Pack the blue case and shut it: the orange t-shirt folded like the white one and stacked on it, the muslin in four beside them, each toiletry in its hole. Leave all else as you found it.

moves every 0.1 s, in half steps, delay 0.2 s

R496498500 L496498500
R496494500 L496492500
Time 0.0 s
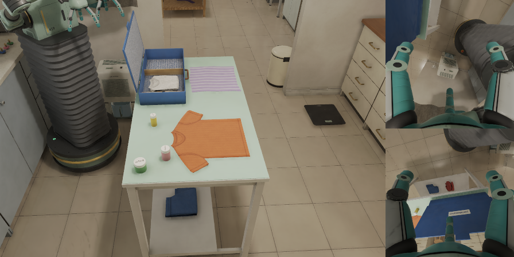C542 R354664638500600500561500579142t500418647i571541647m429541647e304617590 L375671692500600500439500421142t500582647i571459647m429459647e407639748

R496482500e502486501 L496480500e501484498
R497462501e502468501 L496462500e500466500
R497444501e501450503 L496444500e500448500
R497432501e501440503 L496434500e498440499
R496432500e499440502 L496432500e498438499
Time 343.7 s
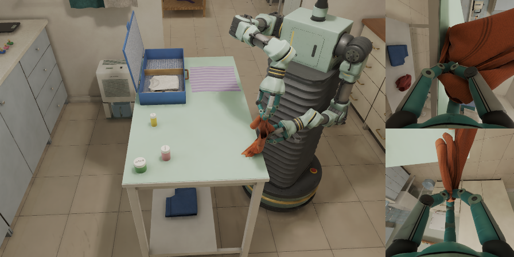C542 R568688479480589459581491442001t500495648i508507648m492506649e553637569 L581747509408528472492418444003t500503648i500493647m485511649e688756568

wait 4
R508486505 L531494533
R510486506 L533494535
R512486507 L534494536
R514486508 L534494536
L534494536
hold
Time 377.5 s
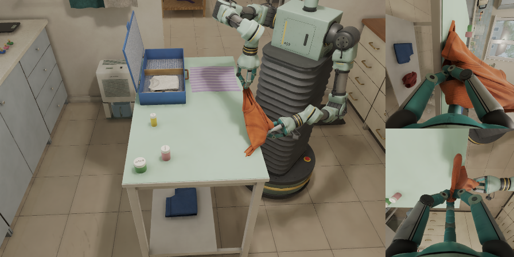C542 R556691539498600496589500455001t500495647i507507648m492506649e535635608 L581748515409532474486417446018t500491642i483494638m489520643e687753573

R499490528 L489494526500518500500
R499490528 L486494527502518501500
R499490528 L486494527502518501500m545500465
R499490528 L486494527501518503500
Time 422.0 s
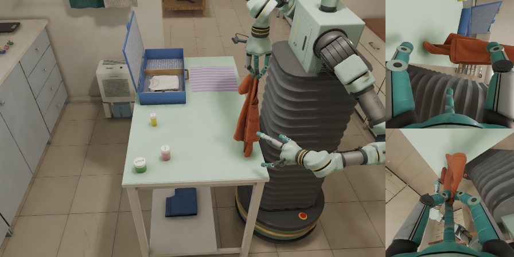C542 R556652495502600496588500548000t500496647i503509647m490503649e552594568 L575721471441534573442419492142t500583646i571459647m429459646e678691447

hold
hold
hold
hold
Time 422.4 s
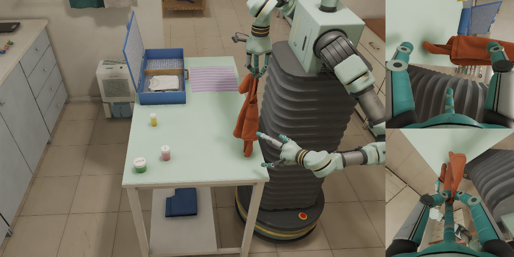C542 R556651495502600496588500548000t500496647i503509647m490504649e552594568 L575721471441534573442419492142t500583646i571459647m429459646e678691447

hold
hold
hold
hold
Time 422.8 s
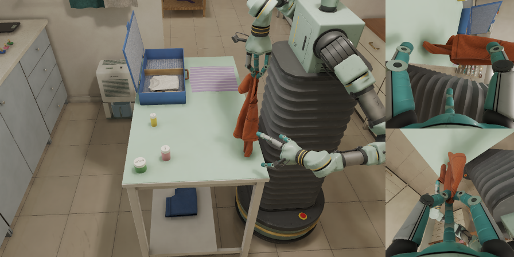C542 R556651495502600496588500548000t500496647i503509647m490504649e552594568 L575721471441534573442419492142t500583646i571459647m429459646e678691447

hold
hold
hold
hold
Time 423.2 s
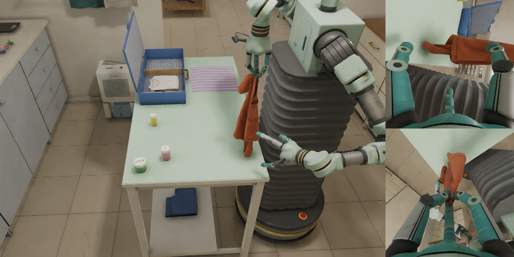C542 R556651495502600496588500548000t500496647i503509647m490504649e552594568 L575721471441534573442419492142t500583646i571459647m429459646e678691447

hold
hold
hold
hold
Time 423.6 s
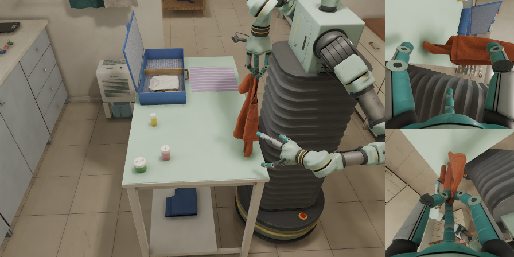C542 R556651495502600496588500548000t500496647i503509647m490504649e552594568 L575721471441534573442419492142t500583646i571459647m429459646e678691447

hold
hold
hold
hold
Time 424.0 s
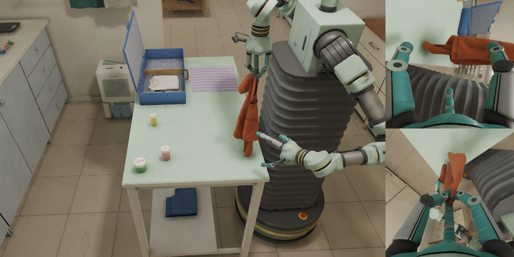C542 R556651495502600496588500548000t500496647i503509647m490504649e552594568 L575721471441534573442419492142t500583646i571459647m429459646e678691447

hold
hold
hold
hold
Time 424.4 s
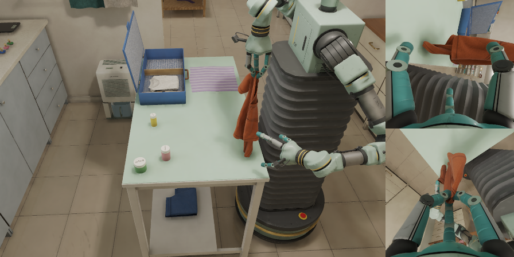C542 R556651495502600496588500548000t500496647i503509647m490504649e552594568 L575721471441534573442419492142t500583646i571459647m429459646e678691447

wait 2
L497504508t500493500i495503500m505503500
L493512512t500487500i489506500m511506500
L488520516t500488500i490506500m510506500
L484522518t500491500i491505500m510506500
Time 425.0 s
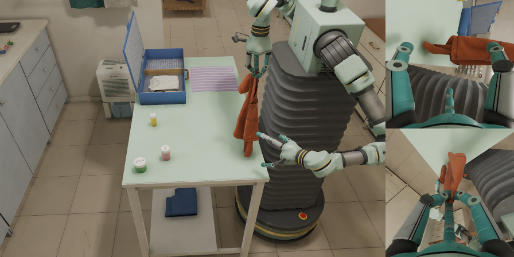C542 R556651495502600496588500548000t500496647i503509647m490504649e552594568 L575722471441534573442419492142t500581647i570460647m431460647e678692447

L482524522500502500500t500494500i491506500m510506500
L480526525t500495500i491505500m509505500
L476528527t500495500i497502500m504502500
L474528531t500494500i497502500m502501500
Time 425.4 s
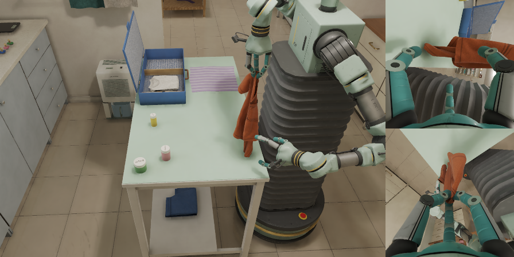C542 R556651495502600496588500548000t500496647i503509647m490504649e552594568 L572725474441534573442419492115t500566647i557467647m444468647e675694448

L472524534t500500501i494503500m506504500
L472520537500502500500t500489501i479512498m521512498
L470518538t500497500i500500499m499500500
L467514541i506497500m494496500
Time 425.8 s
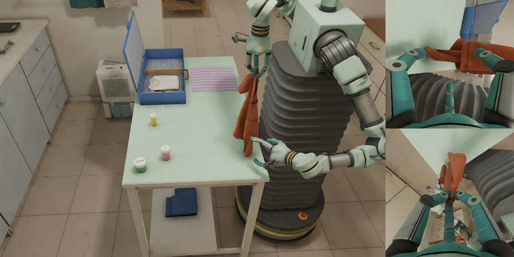C542 R556651495502600496588500548000t500496647i503509647m490504649e552594568 L568730478442534574442419492102t500561647i550471647m450471647e671698449

L467514541t500503499
L468510544
L468510544i501499500
L468508544m499500500
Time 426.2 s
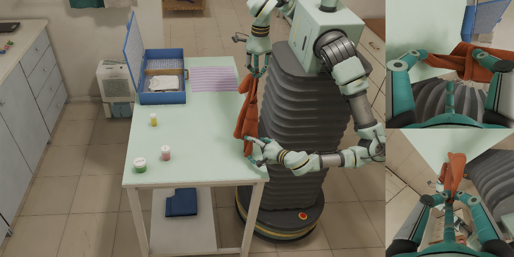C542 R556651495502600496588500548000t500496647i503509647m490504649e552594568 L563734484442534574442419492097t500557647i549472647m452472647e666702450

L469506542
L472504541
L474502538
L478500536e474522519
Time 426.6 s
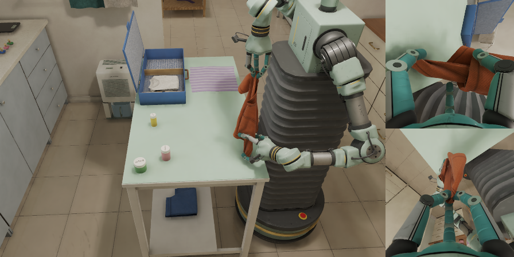C542 R556651495502600496588500548000t500496647i503509647m490504649e552594568 L557736491442534574442419492100t500558647i550471647m450471647e661706453

L480498532e477520518
L482498529e479516515
hold
L495496511
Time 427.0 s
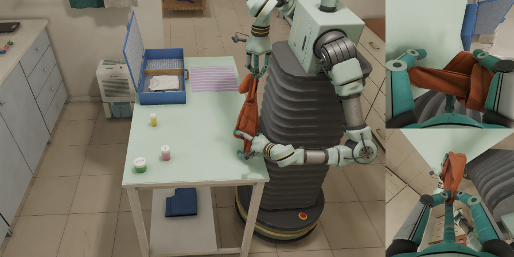C542 R556651495502600496588500548000t500496647i503509647m490504649e552594568 L553736497442534574442419492100t500558647i550471647m450471647e657710456

L500496504
hold
hold
hold
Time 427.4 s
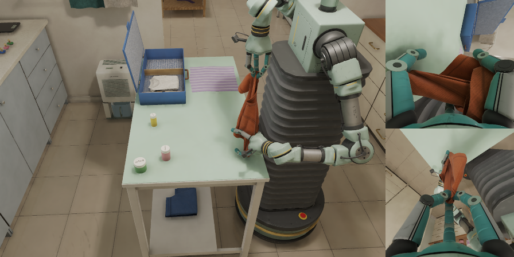C542 R556651495502600496588500548000t500496647i503509647m490504649e552594568 L551737499442534574442419492100t500558647i550471647m450471647e656711456

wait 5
Lt500495500i496502500m504502500
hold
Li496502500m504502500
Lt500498500i496503500m504503500
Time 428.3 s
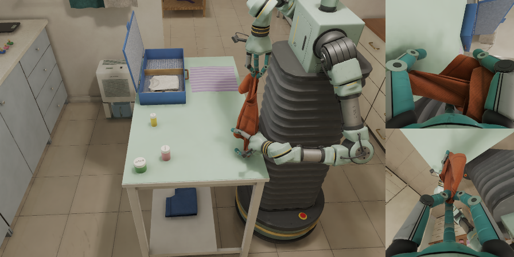C542 R556651495502600496588500548000t500496647i503509647m490504649e552594568 L551736499442534574442419492098t500557647i549471647m451472647e655711456

Li496503500m504503500
Lt500499500i496503500m504502500
Lt500496500i496502500m504502500
Lt500495500i496502500m504502500
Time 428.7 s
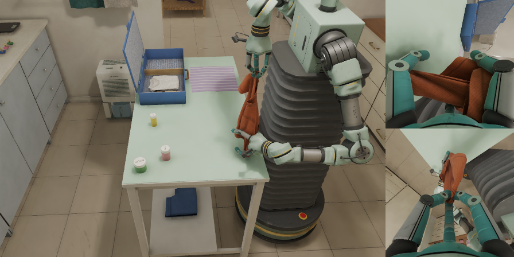C542 R556651495502600496588500548000t500496647i503509647m490504649e552594568 L551736499442534574442419492087t500553647i544475647m456475647e655711456

Lt500495500i496502500m504502500
Lt500495500i496502500m504502500
Lt500495500i496502500m504502500
Lt500495500i496502500m504503500
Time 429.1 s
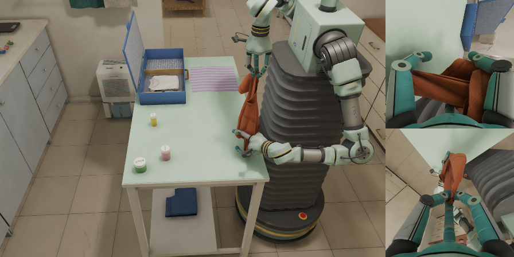C542 R556651495502600496588500548000t500496647i503509647m490504649e552594568 L551736499442534574442419492077t500548647i540477647m460477647e655711456

Lt500495500i495503500m504503500
Lt500495500i495503500m504503500
Lt500495500i495503500m505502500
Lt500495500i495503500m505502500
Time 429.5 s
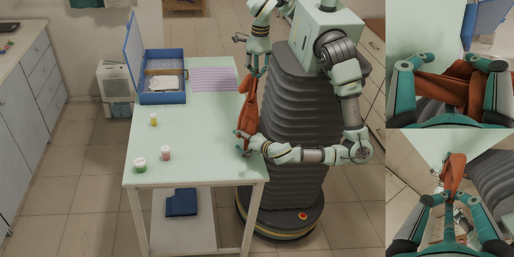C542 R556651495502600496588500548000t500496647i503509647m490504649e552594568 L551736499442534574442419492066t500542647i535480647m465480647e655711456

Lt500495500i495503500m505502500
Lt500495500i495503500m505503500
Lt500495500i495503500m504503500
Lt500495500i495503500m504503500
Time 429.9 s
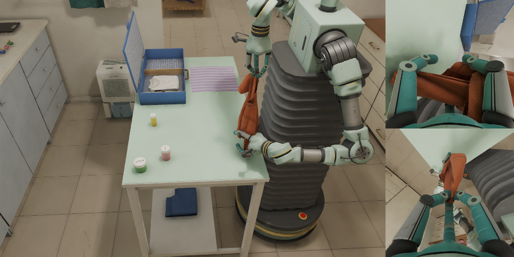C542 R556651495502600496588500548000t500496647i503509647m490504649e552594568 L551736499442534574442419492053t500535647i529483647m470482647e655711456

Lt500495500i495503500m505503500
Lt500495500i495503500
Lt500495500i495503500m505503500
Lt500495500i495503500m505503500
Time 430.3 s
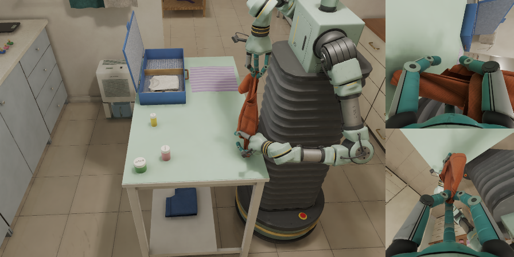C542 R556651495502600496588500548000t500496647i503509647m490504649e552594568 L551736499442534574442419492041t500529647i523486647m475486647e655711456

Lt500495500i495503500m505503500
Lt500495500i495503500m505503500
Lt500495500i495503500m505503500
Lt500495500i495503500m505503500
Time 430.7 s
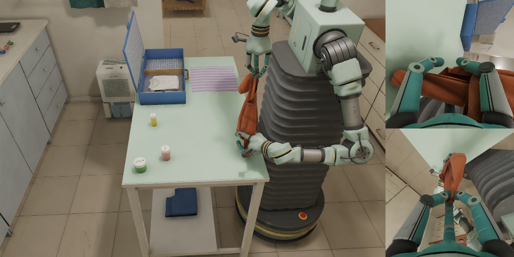C542 R556651495502600496588500548000t500496647i503509647m490504649e552594568 L551736499442534574442419492028t500523647i518490647m481489647e655711456

Lt500495500i495503500m505503500
Lt500495500i495503500m505503500
Lt500495500i495503500m505503500
Lt500495500i494503499m505503499
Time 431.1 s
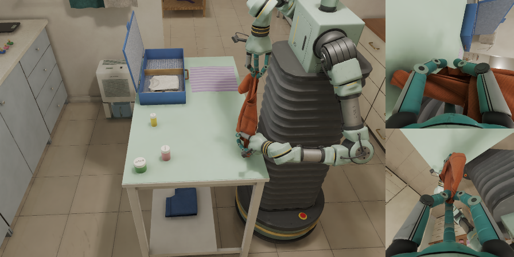C542 R556651495502600496588500548000t500496647i503509647m490504649e552594568 L551736499442534574442419492015t500516647i512493647m486492647e655711456

Lt500495500i494503499m506503499
Lt500495500i494503499m506503499
Lt500494500i494503499
Lt500494499i493503498m503501498
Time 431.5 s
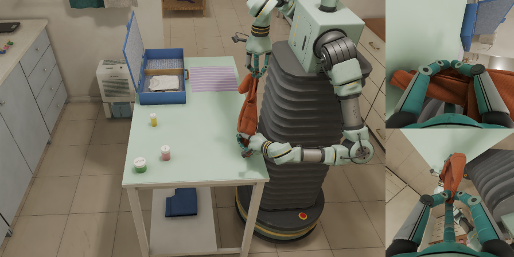C542 R556651495502600496588500548000t500496647i503509647m490504649e552594568 L551736499442534574442419492004t500510647i507496648m490495647e655711456

Lt500493499i493503498m503501498
Lt500495498i495502497m505503497
Lt500485491i480511486m522512487
Lt500474482i467519471m535520473
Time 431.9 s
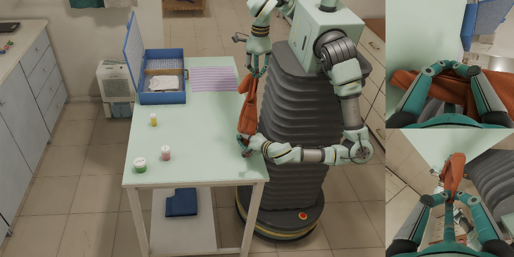C542 R556651495502600496588500548000t500496647i503509647m490504649e552594568 L551736499442534574442419492001t500506648i506497649m489494649e655711456

Lt500468475i460523459m541524461
hold
Li461522459
hold
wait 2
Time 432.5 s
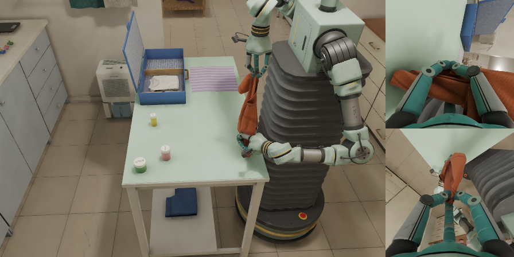C542 R556651495502600496588500548000t500496647i503509647m490504649e552594568 L551736499442534574442419492000t500506647i505498648m491495648e655711456

hold
hold
hold
hold
hold
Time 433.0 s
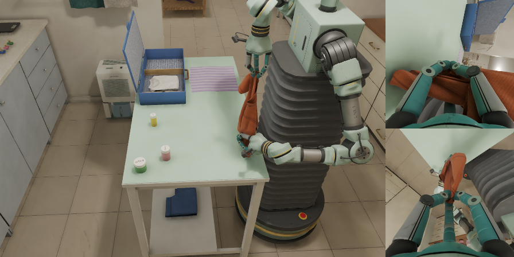C542 R556651495502600496588500548000t500496647i503509647m490504649e552594568 L551736499442534574442419492000t500506647i505497648m491495648e655711456

hold
hold
hold
hold
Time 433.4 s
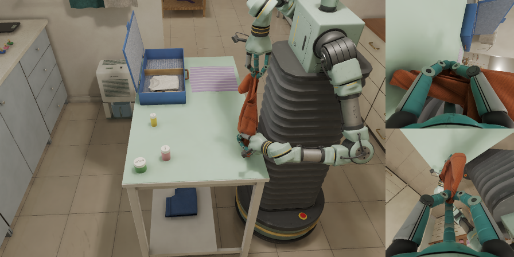C542 R556651495502600496588500548000t500496647i503509647m490504649e552594568 L551736499442534574442419492000t500506647i505498648m491495648e655711456

hold
hold
Lm540523461
hold
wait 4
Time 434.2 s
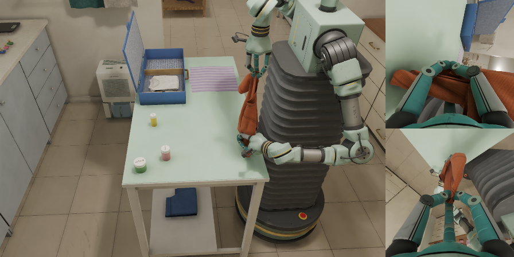C542 R556651495502600496588500548000t500496647i503509647m490504649e552594568 L551736499442534574442419492000t500505647i505497648m491494648e655711456

hold
hold
hold
hold
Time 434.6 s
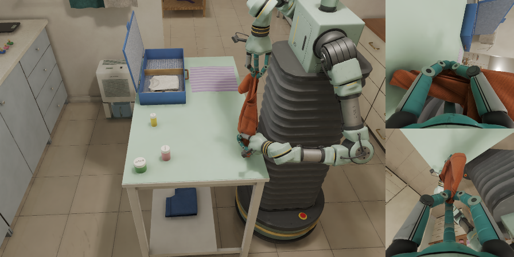C542 R556651495502600496588500548000t500496647i503509647m490504649e552594568 L551736499442534574442419492000t500505647i505497648m491494648e655711456

hold
hold
hold
hold
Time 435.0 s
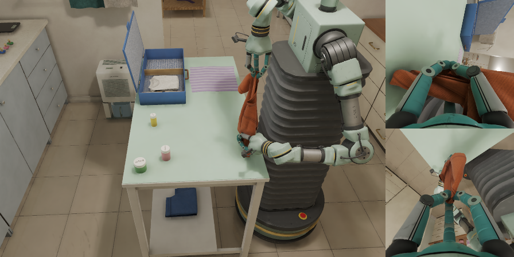C542 R556651495502600496588500548000t500496647i503509647m490504649e552594568 L551736499442534574442419492000t500505647i505497648m491494648e655711456

hold
hold
hold
hold
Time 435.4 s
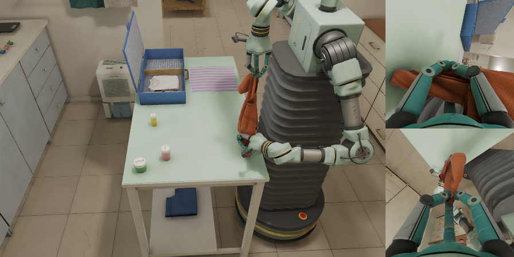C542 R556651495502600496588500548000t500496647i503509647m490504649e552594568 L551736499442534574442419492000t500505647i505497648m490494648e655711456

hold
hold
hold
hold
hold
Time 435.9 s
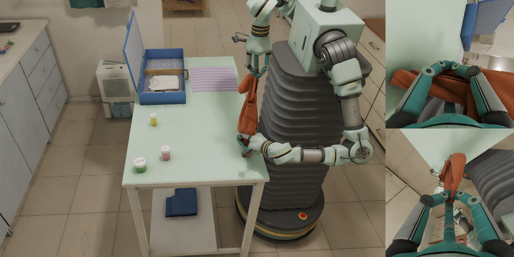C542 R556651495502600496588500548000t500496647i503509647m490504649e552594568 L551736499442534574442419492000t500505647i505497648m490494648e655711456

hold
hold
hold
hold
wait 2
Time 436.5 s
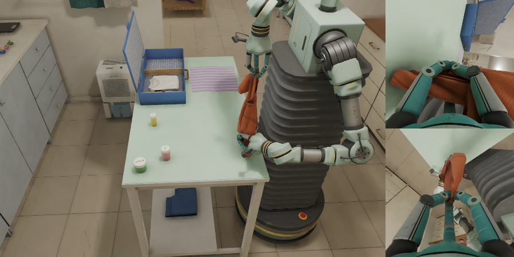C542 R556651495502600496588500548000t500496647i503509647m490504649e552594568 L551737499442534574442419492000t500505647i505497648m491494648e655711456

hold
hold
hold
hold
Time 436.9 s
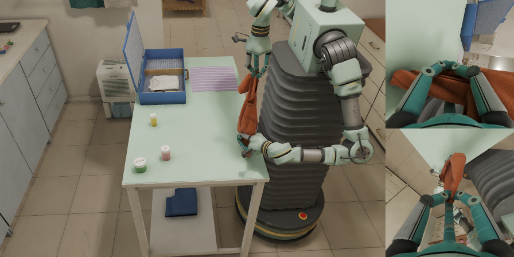C542 R556651495502600496588500548000t500496647i503509647m490504649e552594568 L551736499442534574442419492000t500505647i505497648m491494648e655711456

hold
hold
hold
hold
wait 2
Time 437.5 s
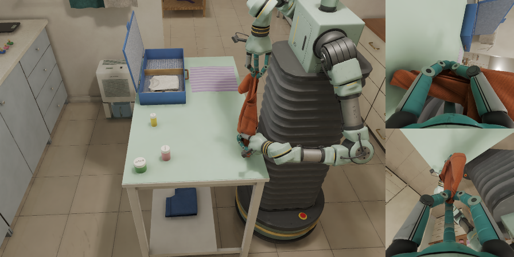C542 R556651495502600496588500548000t500496647i503509647m490504649e552594568 L551736499442534574442419492000t500505647i505497648m490494648e656711456

hold
hold
hold
hold
hold
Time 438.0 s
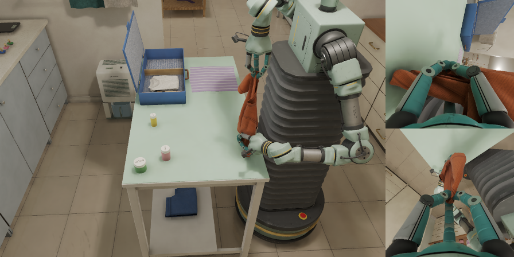C542 R556651495502600496588500548000t500496647i503509647m490504649e552594568 L551737499442534574442419492000t500505647i505498648m491494648e656711456

hold
hold
hold
hold
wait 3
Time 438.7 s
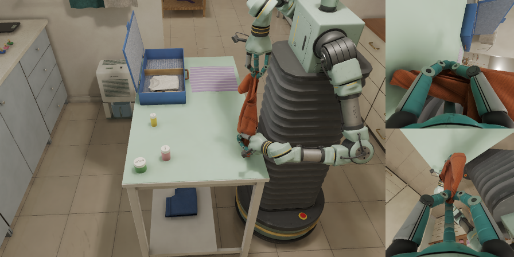C542 R556651495502600496588500548000t500496647i503509647m490504649e552594568 L551736499442534574442419492000t500505647i505497648m491494648e655711456

hold
hold
hold
hold
hold
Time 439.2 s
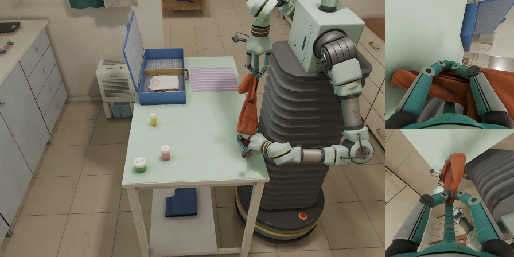C542 R556651495502600496588500548000t500496647i503509647m490504649e552594568 L551736499442534574442419492000t500505647i505498648m491494648e655711456

hold
hold
hold
hold
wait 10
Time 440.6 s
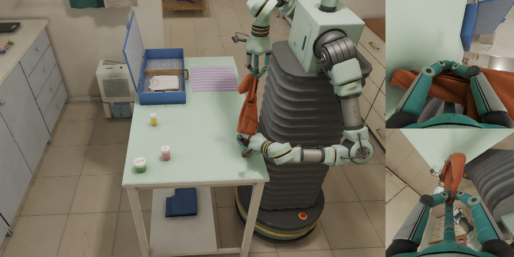C542 R556651495502600496588500548000t500496647i503509647m490504649e552594568 L551736499442534574442419492000t500505647i505498648m491494648e655711456

hold
hold
hold
hold
